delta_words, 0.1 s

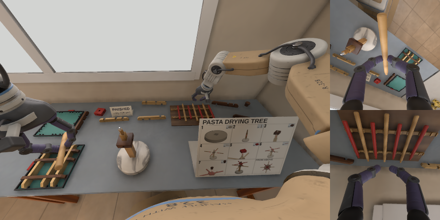R 221 470 557, -1 93 37, -100 0 -3, 19, tips 0 -18 146, 0 17 146. L -276 277 138, 0 100 0, -78 0 -63, 6, tips 0 12 145, 0 -11 146. Base. Camera 614, 0 72 70, 100 0 0

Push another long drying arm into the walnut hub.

R right 1 down 60 tipaway 0 open 1t500500500i500500500 L right 0 tipaway 0 close 6t500483491i500526486 B500500500
